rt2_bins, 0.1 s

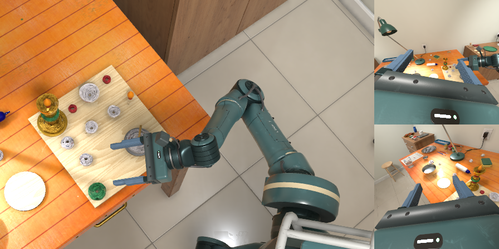R 489 -194 288, 90 27 -34, 30 -95 4, 76. L 435 83 494, 67 -74 -7, -73 -62 -29, 110. Base. Camera 410 213 1687, -4 -36 -93, -97 -19 12

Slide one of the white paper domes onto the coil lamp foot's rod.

0 136 123 112 128 137 119 95 128 128 128 128 128 128 0 128 128 128
